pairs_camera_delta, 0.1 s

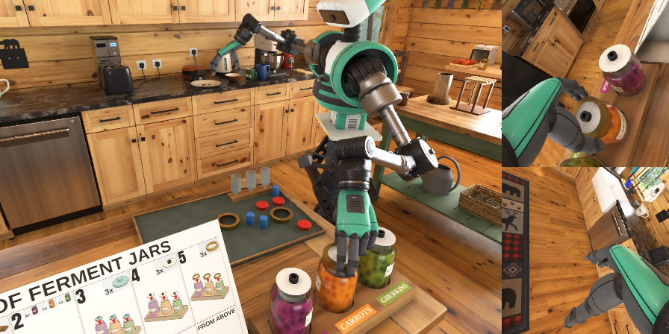R -103 -407 1392, 0 89 46, -100 -3 4, 96, tips 15 -12 123, 21 106 124, 4 106 125, -13 107 122, -28 104 102. L 187 182 668, -1 89 45, 12 -45 89, 77, tips 15 -1 124, 24 -93 125, 6 -93 126, -10 -41 66, -21 -39 60. Base. Camera 1547, 1 -89 -46

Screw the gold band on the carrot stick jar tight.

R: position x=+1 y=+0 z=+0 thumb thumb_x=+0 thumb_y=+0 thumb_z=+0 | L: position x=+1 y=+0 z=+1 rotation rx=+0.2 ry=+0.3 rz=-0.2 grip=-2 thumb thumb_x=+0 thumb_y=-2 thumb_z=+0 index index_x=+0 index_y=+2 index_z=+0 middle middle_x=+0 middle_y=+2 middle_z=+0 ring ring_x=+0 ring_y=+0 ring_z=+0 little little_x=+0 little_y=+0 little_z=-1 | base forward=+0 left=+0 turn_left=+0.0
